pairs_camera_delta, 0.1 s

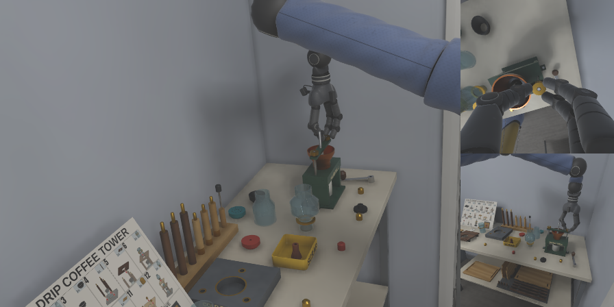R 319 -67 1746, 14 92 37, 74 -35 58, 17, tips 0 -20 176, 15 20 178, -15 19 178. Base. Camera 1620, -13 -92 -37

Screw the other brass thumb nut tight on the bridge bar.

position x=+0 y=+0 z=+0 rotation rx=+2.7 ry=+19.8 rz=+8.0 grip=-16 thumb thumb_x=+0 thumb_y=+10 thumb_z=-4 index index_x=+0 index_y=-6 index_z=-2 middle middle_x=+0 middle_y=-9 middle_z=-3 | base forward=+0 left=+0 turn_left=+0.0
